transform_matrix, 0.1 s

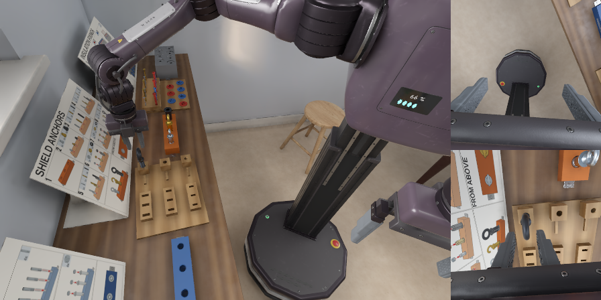R 211 -676 154, 0 0 -100, -61 79 0, 30. L 375 -19 385, 0 0 -100, 0 -100 0, 110. Base. Camera 593 -226 730, -63 -22 -75, -39 92 5
right matrix: -0.790 -0.613 -0.005 0.211 -0.613 0.790 -0.001 -0.676 0.005 0.002 -1.000 0.154; gripper: 0.030
left matrix: 1.000 0.000 -0.002 0.375 0.000 -1.000 0.002 -0.019 -0.002 -0.002 -1.000 0.385; gripper: 0.110
base: 0.000 0.000 0.000

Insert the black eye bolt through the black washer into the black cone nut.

right matrix: -0.790 -0.613 -0.005 0.212 -0.613 0.790 -0.001 -0.676 0.005 0.002 -1.000 0.151
left matrix: 1.000 0.000 -0.001 0.375 0.000 -1.000 0.001 -0.019 -0.001 -0.001 -1.000 0.385
